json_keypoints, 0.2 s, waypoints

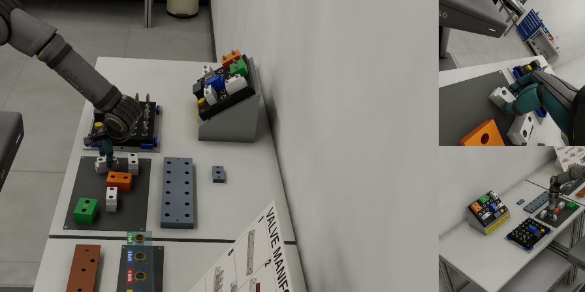R 420 -14 31, 0 0 -100, -35 94 0, 18, tips 13 24 105, 18 54 106, 3 55 105. Base. Camera 568 -1222 880, 8 83 -55, 100 -5 8
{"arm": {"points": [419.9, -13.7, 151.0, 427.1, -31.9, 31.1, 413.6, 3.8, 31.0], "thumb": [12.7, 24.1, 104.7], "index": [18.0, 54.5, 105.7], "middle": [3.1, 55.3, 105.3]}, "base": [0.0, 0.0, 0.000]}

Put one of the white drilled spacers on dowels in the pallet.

{"arm": {"points": [419.8, -13.4, 156.7, 424.3, -24.3, 36.8, 416.3, -3.2, 36.7], "thumb": [13.6, 38.8, 100.0], "index": [17.0, 46.5, 102.7], "middle": [4.1, 51.3, 103.3]}, "base": [0.0, 0.0, -0.001]}
